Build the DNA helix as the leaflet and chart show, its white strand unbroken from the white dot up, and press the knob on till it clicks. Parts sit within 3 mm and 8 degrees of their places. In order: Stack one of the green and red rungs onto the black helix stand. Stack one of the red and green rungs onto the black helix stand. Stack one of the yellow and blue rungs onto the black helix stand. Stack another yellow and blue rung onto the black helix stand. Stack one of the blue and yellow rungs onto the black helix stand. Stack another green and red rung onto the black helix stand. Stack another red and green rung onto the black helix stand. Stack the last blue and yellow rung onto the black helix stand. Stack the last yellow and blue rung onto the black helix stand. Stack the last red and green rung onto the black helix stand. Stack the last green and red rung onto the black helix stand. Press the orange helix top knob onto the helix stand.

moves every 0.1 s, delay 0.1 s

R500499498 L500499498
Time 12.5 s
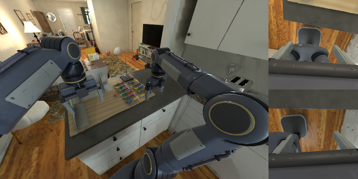C539 R530591352500600500579500561110e554538277 L450576316500600500579500561110e437539242

R500496498 L500497498
R500490499e500491500 L500490498e500491500
R500482499e500482500 L500482499e500482500
R500476498e500478500 L500475499e500478500
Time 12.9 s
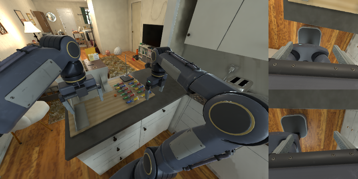C539 R530591352500600500579500561110e554539277 L451575316500600500579500561110e437540242

R500474498e500479500 L500475498e501479501
R500475498e500479500 L500476498e500480500
R500478498e500479500 L499478498e500479500
R500483499e500479500 L499483498e499478498
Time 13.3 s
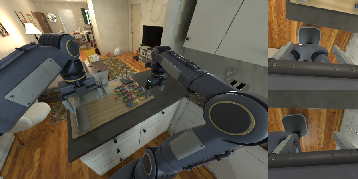C539 R530590352500600500579500561110e554539277 L451574316500600500579500561110e437540243

Re500485500 Le499485498
R500498498
hold
hold
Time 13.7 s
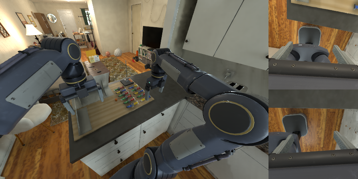C539 R531592352500600499579500561110e554538277 L450576316500600500579500561110e436539242

hold
hold
B501506504
B503517512
L497499497 B506531522
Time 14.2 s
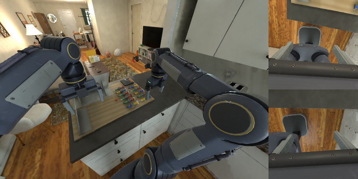C539 R530592352500600499579501561110e553538277 L450576316500600500579500561110e436539242

B508542530
B509551537
B509558542
B510561543
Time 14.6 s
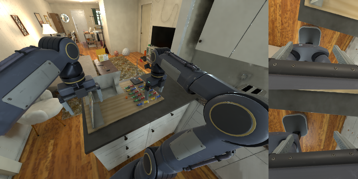C539 R530591351500600500579501561110e553538277 L450576316500600500579500561110e436539241

B510562544
B509557541
B508551537
B508544532
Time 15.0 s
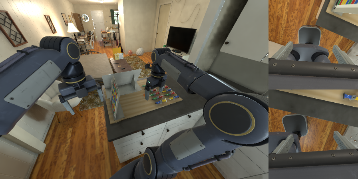C539 R531591352500600500579500561110e555538277 L451576316500600500579500561110e438539242

B506532523
B503519513
hold
hold
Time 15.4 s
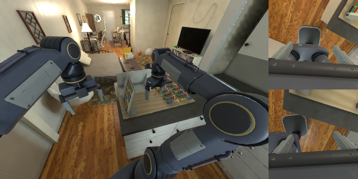C539 R531591352500600500579500561110e556538278 L451576316501600500579500561110e438539242

hold
hold
hold
hold
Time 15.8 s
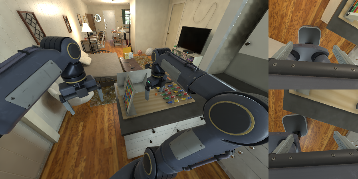C539 R530592352500600500579501561110e554538277 L450576316500600500579500561110e436539242

hold
hold
B498497503
B494490509
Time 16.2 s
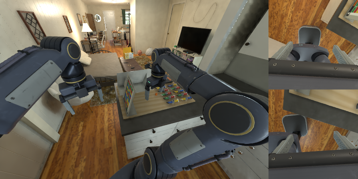C539 R531591352500600500579500561110e554538277 L450576316500600500579500561110e436539242

B488482517
B483474524
B478466531
B474459537
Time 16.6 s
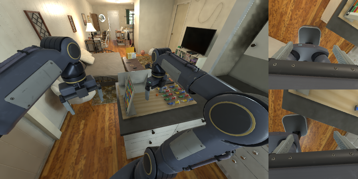C539 R531591352500600500579500561110e555538277 L451576316500600500579500561110e437539242

B471454543
B468448548
B466445550
B464442552
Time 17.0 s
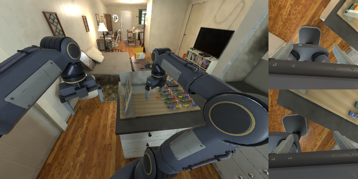C539 R531591352500600500579500561110e554538277 L451576316500600500579500561110e437539242

B464441553
B464441554
B464441554
B467446549
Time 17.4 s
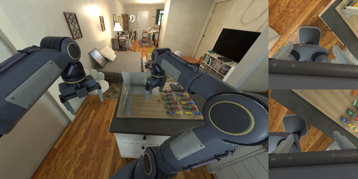C539 R531591352500600500579500561110e554538278 L450576316500600500579500561110e437539242

B469449546
B472455541
B475460537
B479467531
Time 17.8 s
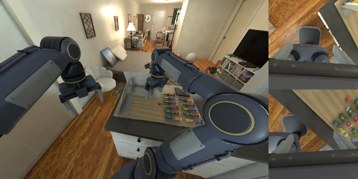C539 R530591352500600500579500561110e554538277 L450576316500600500579500561110e436539242

B483475523
B488482516
B494491508
B496496505
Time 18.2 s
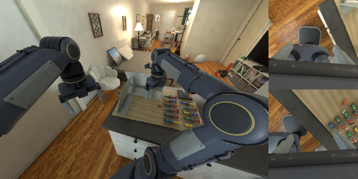C539 R530591352500600500579501561110e553538277 L450576316500600500579500561110e435539242

B492494508
B483488516
B474482524
B467476530
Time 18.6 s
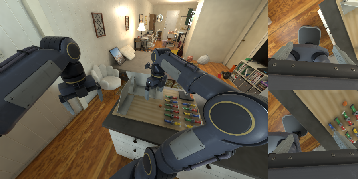C539 R531591352500600499579500561110e556538277 L451576316500600500579500561110e438539242

B461470537
B455465543
B451463547
B448460550
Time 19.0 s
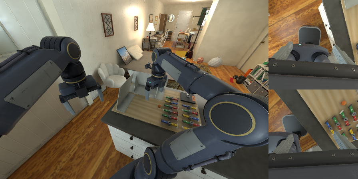C539 R531591352500600500579500561110e554538277 L451576316500600500579500561110e437539242

B446458552
B447459551
B448460549
B451462547
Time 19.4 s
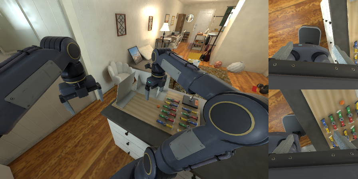C539 R531591352500600500579500561110e554538278 L450576316500600500579500561110e436539242

B454465544
B459469539
B465474533
B473480526
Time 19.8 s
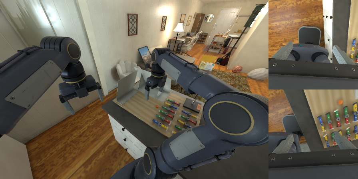C539 R530591352500600500579500561110e553538278 L450576316500600500579500561110e436539242

B480485519
B489492510
hold
hold
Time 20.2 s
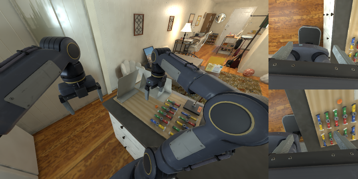C539 R530591352500600500579501561110e553538278 L450576316500600500579500561110e435539242

hold
hold
hold
hold
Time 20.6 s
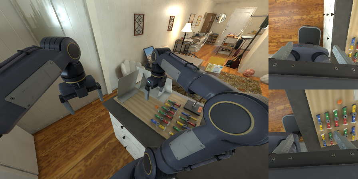C539 R531591352500600500579500561110e554538277 L450576316500600500579500561110e437539242

hold
R508507504501500500460
R517516511502500501460
R527524518503500503460
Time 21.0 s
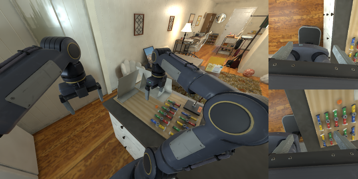C539 R532593353500600500579500561110e554538278 L450576316500600500579500561110e437539242

R533529523505500504460
R538533526507500505460
R539534527509499506471
R540535528511500508500
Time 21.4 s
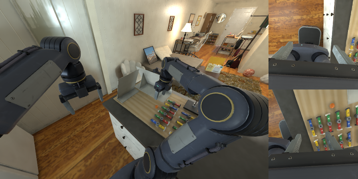C539 R545605363494600506579501561059e552538281 L450576316500600500579500561110e436539242

R539534528512500508500
R540533528513500508500
R540534528513500509500
R540534528513500509500
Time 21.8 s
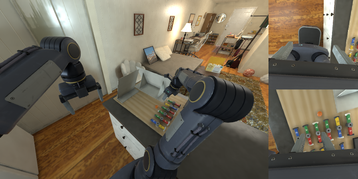C539 R562620376482596522579501562044e551538292 L450576316500600500579500561110e436539242

R541534529513500509500
R540534529513500508500
R539534528512500508500
R539535528511500508500
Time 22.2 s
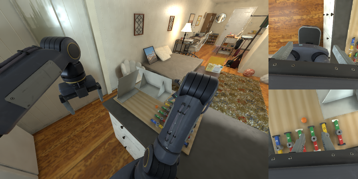C539 R579635388470588538578501562044e554546312 L450576316500600500579500561110e436539242

R537534527510500506500
R533532524508500505500
R526525519505500503500
R517518513503500502500
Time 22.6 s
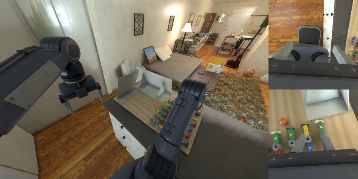C539 R595650400461579548578500562044e566563328 L450576316500600500579500561110e436539242

R509511508
R504505504
R501501501501501500500
R500499499
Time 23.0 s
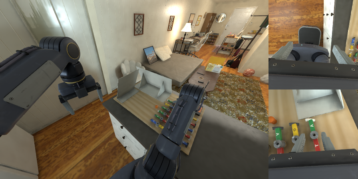C539 R600657404460577550578500563044e571572332 L450576316500600500579500561110e436539241

hold
hold
hold
R499498498
R499498497
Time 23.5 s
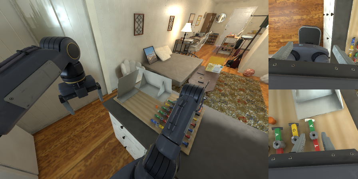C539 R600657404460577550579500562044e571572332 L450576316500600500579500561110e436539242

hold
hold
hold
R498508503
R496517506
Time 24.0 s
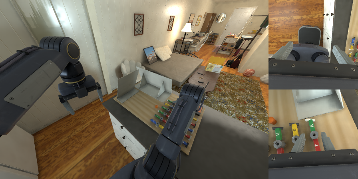C539 R600656404460577551579500562044e571571332 L450576316500600500579500561110e436539242

R496520506
R498517503
R499511500
R500506498500500500460
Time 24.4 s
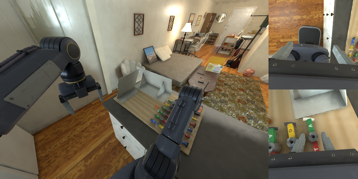C539 R599664407460577550578500562044e572576334 L450576316500600500579500561110e436539242

R500502498500500500460
R500500499500500500460
hold
R499499499500500500471
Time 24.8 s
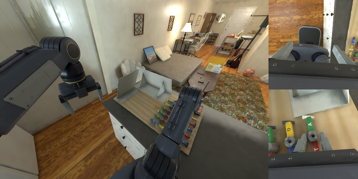C539 R599666407460577550578500562029e572577335 L450576316500600500579500561110e436539242

hold
R500498498
R500493498
R500486499
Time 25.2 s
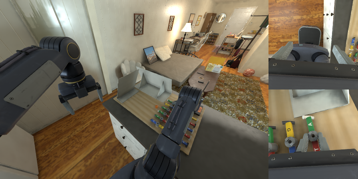C539 R599666406460577550578500562027e572577335 L450576316500600500579500561110e436539242

R499474499
R500463498
R501451497500503500500
R501442496500506500500
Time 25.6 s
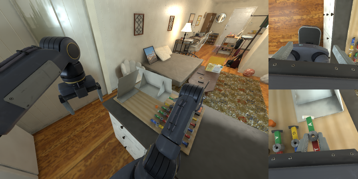C539 R599654406461577550579500561027e570572332 L450576316500600500579500561110e436539242

R501438496500510500500
R503438495500514500500
R506436495501517500500
R508437495501519500500
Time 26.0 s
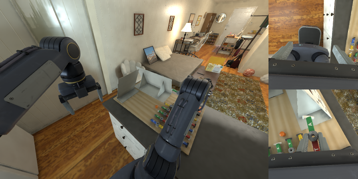C539 R600627405470577557588500547027e563558324 L450576316500600500579500561110e436539242

R509439494500520500500
R512438494500522500500
R515439494500522500500
R519439493500521500500
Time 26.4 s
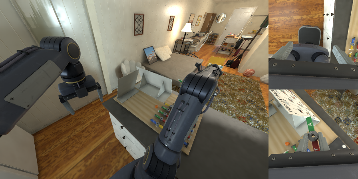C539 R605601403489577563598500517027e556547313 L450576316500600500579500561110e436539242

R525440492500520500500
R531445491501519500500
R540457491501515500500
R546470491500511500500
